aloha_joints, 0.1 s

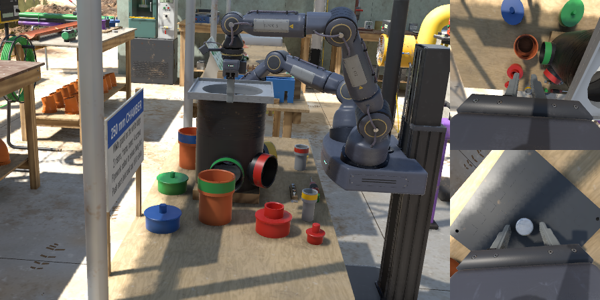R joints 22 67 -16 54 -14 31 23, 627 -508 697, 26 -22 -94, -65 -76 0, 61. L joints -3 27 2 66 -20 89 5, 524 268 1076, -1 0 -100, -1 -100 0, 25. Torso joints 470. Base. Camera 467 1897 1420, 4 -95 -30, -100 -5 4
[-0.049, 0.463, 0.031, 1.161, -0.358, 1.550, 0.080, 0.22, 0.381, 1.165, -0.283, 0.947, -0.242, 0.547, 0.400, 0.56, 0.470, 0.000, 0.000, 0.000]

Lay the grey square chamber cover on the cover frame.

[-0.049, 0.463, 0.031, 1.161, -0.358, 1.550, 0.080, 0.22, 0.391, 1.191, -0.280, 0.915, -0.239, 0.547, 0.397, 0.56, 0.470, 0.000, 0.000, 0.000]
